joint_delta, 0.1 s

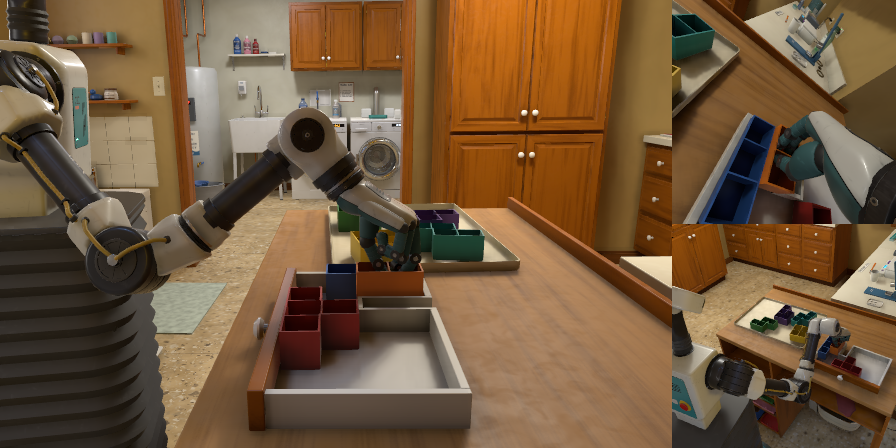R joints 38 24 95 13 -90 15, 584 -400 60, 3 -2 -100, 96 -29 3, 0, tips 16 39 123, 26 49 125, 6 51 124, -9 40 58, -20 38 54. Torso joints 289. Base. Camera 396 -1082 314, 16 96 -25, 99 -16 -1

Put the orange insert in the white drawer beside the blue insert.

R495498496498510500500t503527486i493488494m499487492r500500500l501500500 B500500500
